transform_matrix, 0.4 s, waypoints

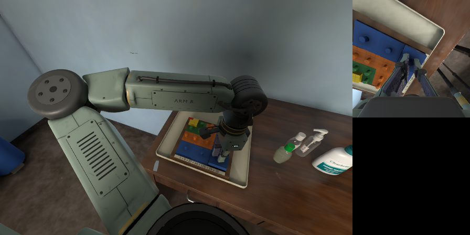R 519 -26 69, 0 0 -100, -92 -40 0, 11. Base. Camera 231 27 517, 65 23 -73, 34 -94 0
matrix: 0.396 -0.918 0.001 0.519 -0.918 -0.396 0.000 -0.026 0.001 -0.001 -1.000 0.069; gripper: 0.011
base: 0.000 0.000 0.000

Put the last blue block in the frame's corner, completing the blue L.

matrix: 0.396 -0.918 0.002 0.520 -0.918 -0.396 0.000 -0.025 0.001 -0.002 -1.000 0.055; gripper: 0.008
